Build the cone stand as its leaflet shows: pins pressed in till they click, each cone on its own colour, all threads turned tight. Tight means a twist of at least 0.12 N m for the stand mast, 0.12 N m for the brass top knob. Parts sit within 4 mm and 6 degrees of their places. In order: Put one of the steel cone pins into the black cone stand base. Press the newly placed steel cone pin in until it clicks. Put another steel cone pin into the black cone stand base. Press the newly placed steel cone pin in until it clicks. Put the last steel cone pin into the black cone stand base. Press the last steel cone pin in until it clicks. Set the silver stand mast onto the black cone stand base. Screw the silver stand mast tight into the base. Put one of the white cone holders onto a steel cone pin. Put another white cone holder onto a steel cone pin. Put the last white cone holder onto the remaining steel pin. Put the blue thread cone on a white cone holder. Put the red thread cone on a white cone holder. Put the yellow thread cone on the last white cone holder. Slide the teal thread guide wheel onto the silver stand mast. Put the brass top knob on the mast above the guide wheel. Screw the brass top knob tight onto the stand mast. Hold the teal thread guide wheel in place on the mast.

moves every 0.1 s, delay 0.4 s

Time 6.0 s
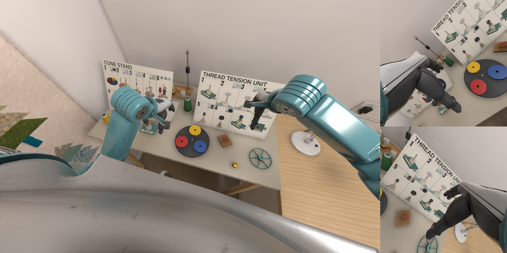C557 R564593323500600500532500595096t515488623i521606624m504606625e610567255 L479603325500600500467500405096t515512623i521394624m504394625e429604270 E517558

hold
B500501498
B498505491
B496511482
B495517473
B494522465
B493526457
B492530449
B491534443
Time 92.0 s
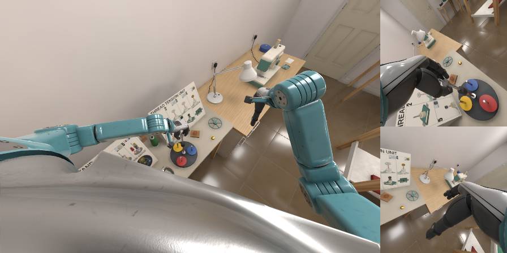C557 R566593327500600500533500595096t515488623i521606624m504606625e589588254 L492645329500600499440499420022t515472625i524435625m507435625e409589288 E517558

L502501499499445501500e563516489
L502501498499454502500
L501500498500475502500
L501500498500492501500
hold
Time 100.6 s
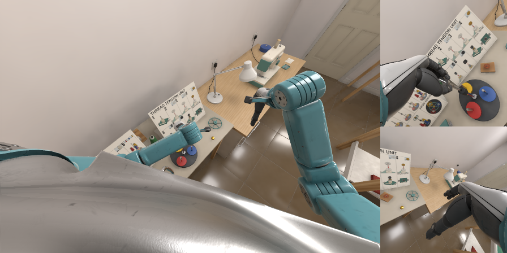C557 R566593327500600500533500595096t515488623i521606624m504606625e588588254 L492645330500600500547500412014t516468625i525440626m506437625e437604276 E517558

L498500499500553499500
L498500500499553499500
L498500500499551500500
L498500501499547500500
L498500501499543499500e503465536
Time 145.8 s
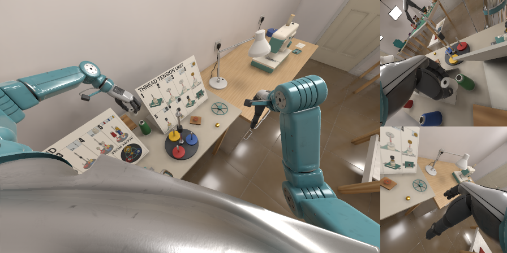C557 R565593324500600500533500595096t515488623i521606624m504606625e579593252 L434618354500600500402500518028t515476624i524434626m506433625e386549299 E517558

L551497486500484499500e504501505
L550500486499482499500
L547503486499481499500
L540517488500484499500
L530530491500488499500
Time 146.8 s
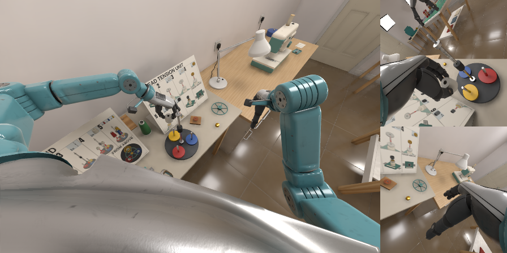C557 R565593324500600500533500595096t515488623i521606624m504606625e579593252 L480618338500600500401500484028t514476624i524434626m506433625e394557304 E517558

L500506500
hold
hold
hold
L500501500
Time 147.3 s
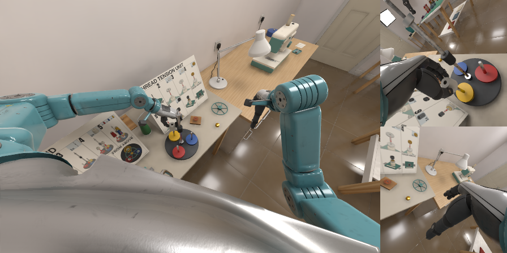C557 R565593324500600500533500595096t515488623i521606624m504606625e579593252 L480631338500600500402500483028t514476624i524434626m506433625e396561304 E517558

L500502500
L500504500
L500505500
L500505500
L500505500
L500505500
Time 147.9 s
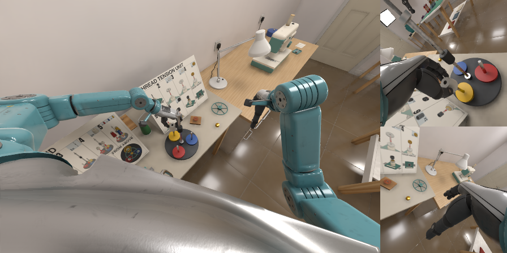C557 R565593324500600500533500595096t515488623i521606624m504606625e579593252 L481632338500600500402500483028t515476624i524433626m506432625e397562304 E517558

hold
hold
L500501500
L500511500
L499523500
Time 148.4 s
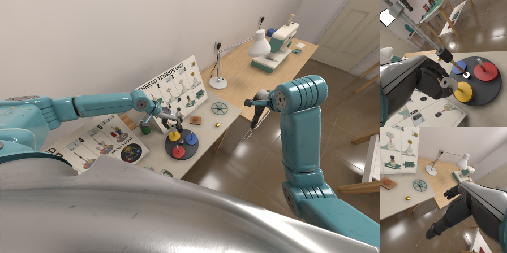C557 R565593324500600500533500595096t515488623i521606624m504606625e579593252 L481635338500600500402500483028t515476624i524433626m506432625e397563304 E517558

L499531500
L499534500
L500529500e509510501
L500519500
L500509500
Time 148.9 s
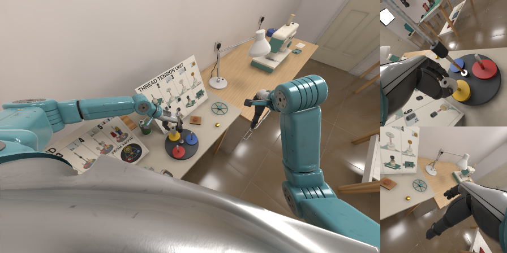C557 R565593324500600500533500595096t515488623i521606624m504606625e579593252 L480643338500600499402500483028t515476624i524433626m506432625e399567303 E517558

L500503500t503489497i499507498
hold
hold
Lt502491499i499505499m500503500
L500499500t500497500i500502500m500501500
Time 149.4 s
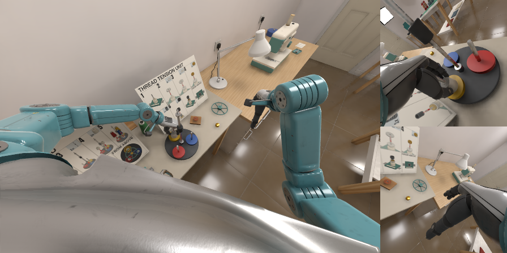C557 R565593324500600500533500595096t515488623i521606624m504606625e579593252 L480652338500600500402500483028t515476625i524433626m506433625e402570303 E517558

L500498500t499500500i500499500m500499500
L500496500t500501500i500499500m500498500
L500485500t500502500i500498500m500498500
L500472500t500502500i500497500m500497500
L499459501t500505500i500493500m500494500
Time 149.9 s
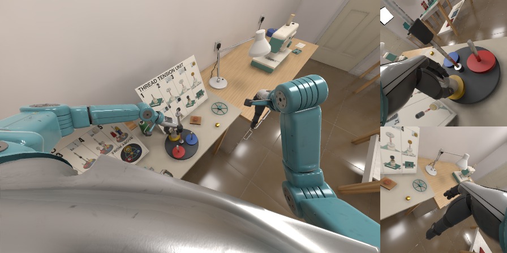C557 R565593324500600500533500595096t515488623i521606624m504606625e579593252 L480652338500600500402500483029t515477625i524433626m506432626e402570303 E517558

L496451501t500508500i500489500m500491500
L483454504500502500500m500492500
L469463508500504500500t500504500
L457476511499506500500i500499500
L450486513499507500500
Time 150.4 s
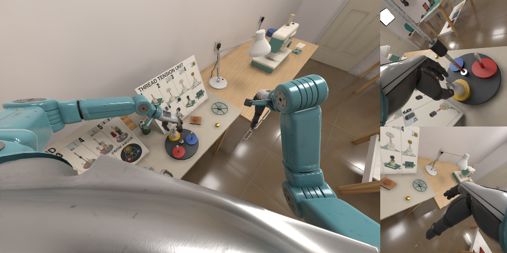C557 R565593324500600500533500595096t515488623i521606624m504606625e579593252 L480635338500600500402500483041t515482625i524425626m506426626e397562303 E517558

L447490514500506500500
L447491513500506500500
L447492513499507500500
L447493514500506500500
L448499517500503501500
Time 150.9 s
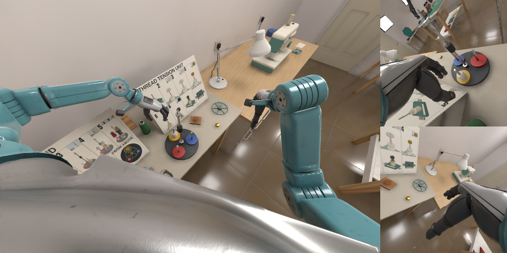C557 R565593324500600500533500595096t515488623i521606624m504606625e579593252 L457622344500600500400500492050t515486625i524421626m506421626e386551297 E517558

L451508520500500502500
L461522524500494504500e509509509
L470533526499489505500e515514514
L479540526499485506500
L484543523499482506500
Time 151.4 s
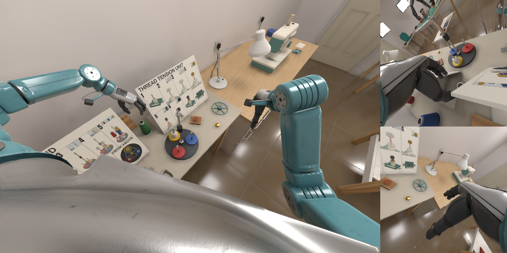C557 R565593324500600500533500595096t515488623i521606624m504606625e579593252 L430621354500600500400500500050t515486625i524421626m506421626e383548295 E517558

L482539515500481505500
L477531507500481503500
L468521496501481501500
L462512487501481500500
L456503478502481499500
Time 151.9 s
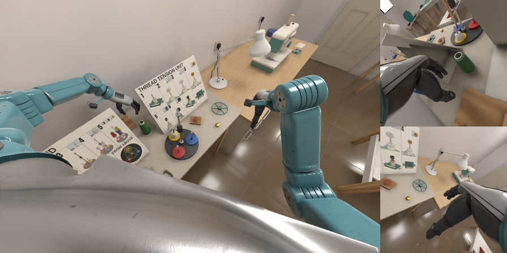C557 R565593324500600500533500595096t515488623i521606624m504606625e579593252 L417641365492600496404492473050t515486625i524421626m506421626e392558301 E517558

L454497473503482497500
L452494471503483497500
L454494471503484497500
L461498475502486497500
L470503482502489498500
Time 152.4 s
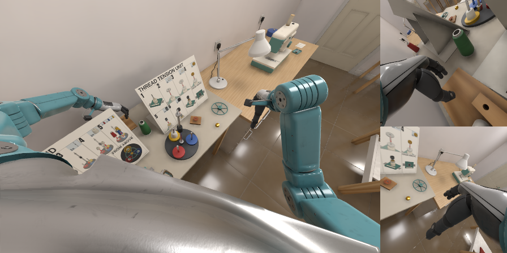C557 R565593324500600500533500595096t515488623i521606624m504606625e579593252 L396646358495600496419494441050t515486625i524421626m506421626e383556290 E517558

L484512490501494499500e500509492
L494517496e504520495
L499514498e505516497
Le502508498
hold
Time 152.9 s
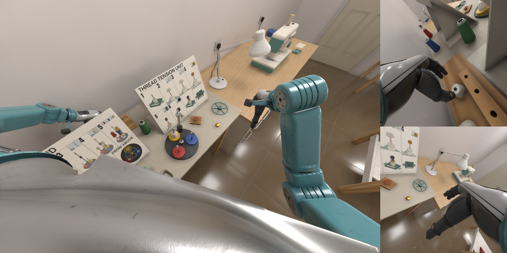C557 R565593324500600500533500595096t515488623i521606624m504606625e579593252 L378646348500600500434500425050t515486625i524421626m506421626e377551282 E517558

hold
hold
L501508500t500497500i500504500m500503500
L501515500t500494500i500506500m500505500
L501517500i500506500m500505500e509522499
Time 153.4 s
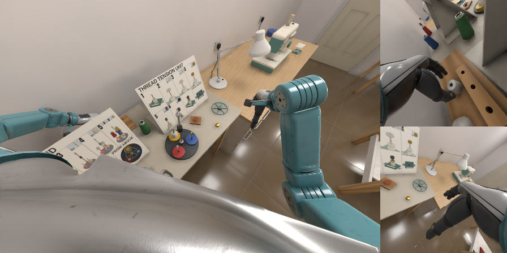C557 R565593324500600500533500595096t515488623i521606624m504606625e579593252 L378650347500600500434500425050t515486625i524421626m506421626e378556281 E517558

L500515500t500495500i500507500m500505500e509520498
L500510499t500495500i500507500m500505500
Li500507500m500505500
Lt500495500i500507500m500505500
Lt500499500i500503500m500505500
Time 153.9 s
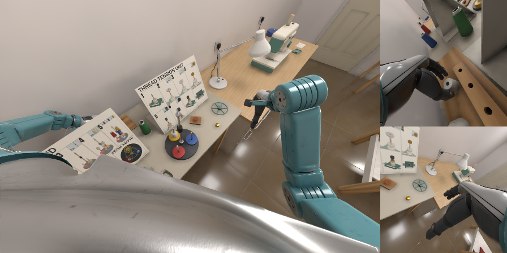C557 R565593324500600500533500595096t515488623i521606624m504606625e579593252 L378656347500600499434500425039t515480625i524427626m506426625e381564281 E517558

Li500502499m500505500
Lm500505500
Lt500496499i499504499m500501499
Lt501491498i499506499m500501499
Lt501487497i499507498m500503498
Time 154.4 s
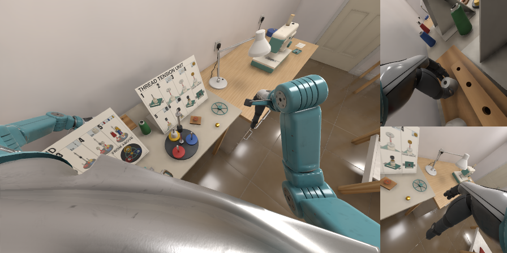C557 R565593324500600500533500595096t515488623i521606624m504606625e579593252 L378657347500600500434500425030t515478625i524433626m506433626e382565281 E517558

Lt501486497i499508498m500505498
L500498500
L500487500
L501474501e487480490
L509467504500504500500e487476492
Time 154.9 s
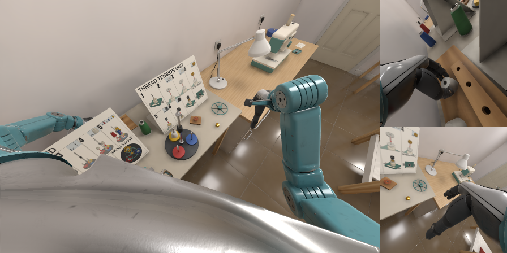C557 R565593324500600500533500595096t515488623i521606624m504606625e579593252 L378657347500600500434500425028t515477624i524434626m506434625e382565281 E517558

L519468509500509500500
L529473515500514500500
L536479518500518499500
L539482519500520499500
L540483518500520500500
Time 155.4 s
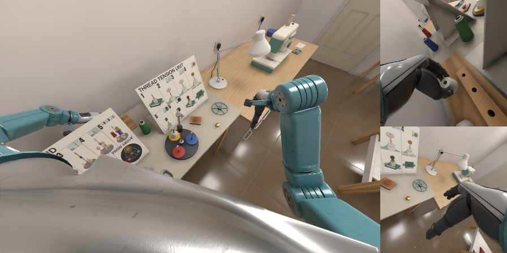C557 R565593324500600500533500595096t515488623i521606624m504606625e579593252 L382645349500600500430500429028t515477624i524434626m506434625e377555279 E517558

L542482515500519500500
L545481511500519499500
L548480504500519499500
L550479496500518500500
L550480486500516500500
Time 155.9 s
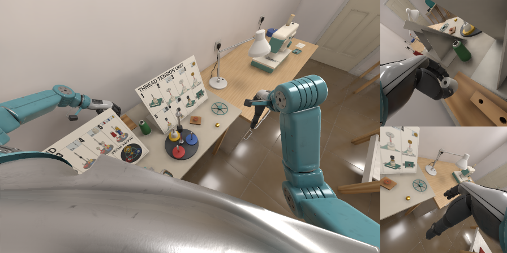C557 R565593324500600500533500595096t515488623i521606624m504606625e579593252 L401635357500600500411500454028t515477624i524434626m506434625e380556285 E517558

L548481479500514500500
L545483473499511499500e494488497
L543483469499509499500
L543484466500508499500
L542485464500508499500
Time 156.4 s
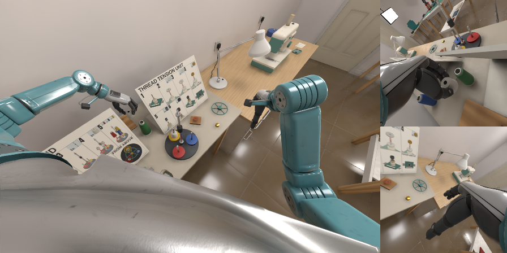C557 R565593324500600500533500595096t515488623i521606624m504606625e579593252 L426625354499600500401499485028t515477624i524434626m506434625e382557289 E517558

L541485464499508499500
L542485465499507499500
L543486466500507499500
L543489466500506499500
L544498468499500500500
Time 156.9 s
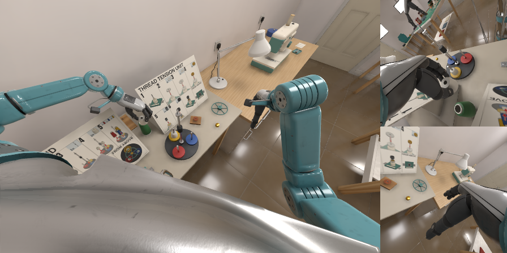C557 R565593324500600500533500595096t515488623i521606624m504606625e579593252 L451615334499600500400499503028t515477624i524434626m506434625e380551288 E517558

L545508473499494500500
L540520481500487499500t503488498
L533528489500483499500
L526530494500483499500
L520529496500486499500
